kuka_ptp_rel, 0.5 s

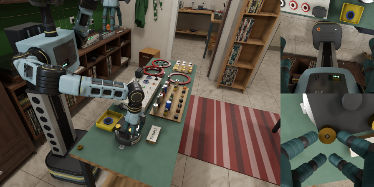R joints 101 36 -117 64 -73 75 137, 589 -287 103, 0 0 -100, 41 91 0, 25, tips 18 -20 131, 19 21 131, -19 10 127, -19 -9 128. L joints 154 -6 -128 47 -18 111 -46, 411 0 510, 0 0 -100, 0 -100 0, 112, tips 19 66 131, 19 -66 131, -19 -66 131, -19 66 131. Torso joints 674. Base. Camera 702 -811 680, -14 82 -56, 98 19 3

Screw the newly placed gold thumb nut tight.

R: PTP_REL {A1 -1.85, A2 0.79, A3 4.71, A4 3.73, A5 -4.15, A6 1.60, A7 -59.43}
R: GRIP(20.2)
R: SET_thumb({thumb_x 0.0, thumb_y 3.6, thumb_z 0.1})
R: SET_index({index_x 0.0, index_y -4.6, index_z 0.0})
R: SET_middle({middle_x 0.0, middle_y 3.8, middle_z 3.4})
R: SET_ring({ring_x 0.0, ring_y -5.5, ring_z 3.6})
L: PTP_REL {A1 0.05, A2 -0.03, A3 0.03, A4 0.03, A5 0.03, A6 -0.01, A7 0.06}
